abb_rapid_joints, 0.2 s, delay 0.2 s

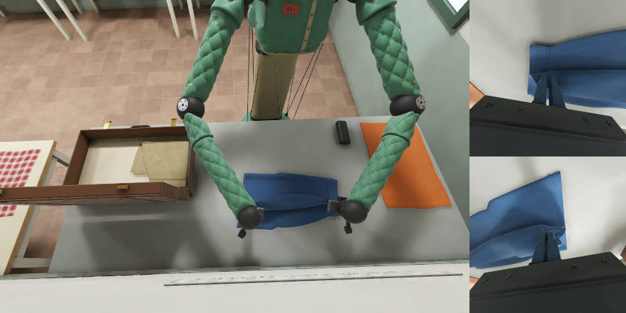R joints 58 28 -64 65 74 -101 42, 883 -230 906, -34 6 -94, -18 -98 0, 4. L joints 60 24 -73 64 72 -99 29, 865 159 871, -34 7 -94, -18 -98 -1, 7. Torso joints 858. Base. Camera 1096 -283 1894, -44 -1 -90, 2 100 -2
T_ROB_R: MoveAbsJ [58.1,28.4,-63.6,64.9,73.9,-101.0,42.1], vmax, fine, tool0;
T_ROB_R: g_MoveTo 3.6;
T_ROB_L: MoveAbsJ [60.0,23.6,-72.7,64.5,72.4,-99.4,28.6], vmax, fine, tool0;
T_ROB_L: g_MoveTo 6.7;
Set_torso [857.7];
Set_base [0.0,0.0,0.0];

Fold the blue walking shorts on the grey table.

T_ROB_R: MoveAbsJ [57.8,26.4,-63.9,60.1,73.6,-100.5,39.5], vmax, fine, tool0;
T_ROB_R: g_MoveTo 0.0;
T_ROB_L: MoveAbsJ [59.8,22.3,-72.9,61.6,72.6,-99.6,27.3], vmax, fine, tool0;
T_ROB_L: g_MoveTo 6.4;
Set_base [0.1,0.0,0.0];
